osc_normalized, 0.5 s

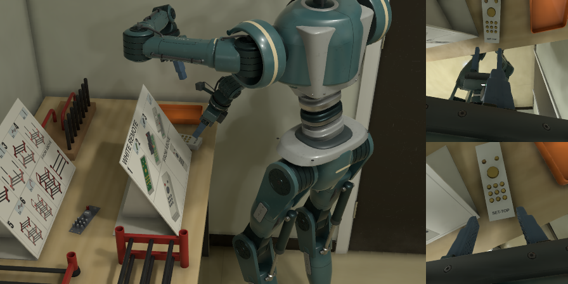R 365 160 77, 42 27 -86, 56 -83 1, 60. L 445 169 250, -28 -12 -95, 38 -92 1, 0. Base. Camera -1093 1237 1272, 65 -51 -57, -61 -79 0

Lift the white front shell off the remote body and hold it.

[0.246, 0.126, -0.281, 0.000, 0.000, 0.000, -0.09, 0.000, 0.000, 0.000, 0.000, 0.000, 0.000, 0.99, 0.000, 0.000, 0.000]
